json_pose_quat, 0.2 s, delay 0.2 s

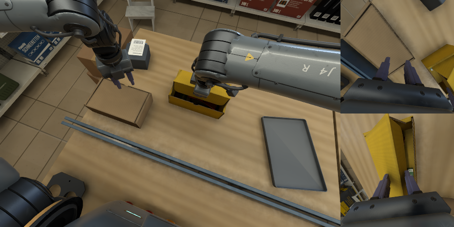R 525 1 1002, 32 1 -95, -95 0 -32, 41. L 428 279 1041, 0 0 -100, 64 -77 0, 40. Base. Camera 213 19 1466, 34 12 -93, 34 -94 0
{"right": {"position": [0.525, 0.001, 1.002], "rotation": [0.117, -0.698, 0.698, -0.111], "gripper": 0.041}, "left": {"position": [0.428, 0.279, 1.041], "rotation": [0.001, 0.940, 0.341, -0.001], "gripper": 0.040}, "base": [0.000, 0.000, 0.000]}

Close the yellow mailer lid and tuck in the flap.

{"right": {"position": [0.518, 0.000, 0.989], "rotation": [0.154, -0.687, 0.693, -0.153], "gripper": 0.056}}
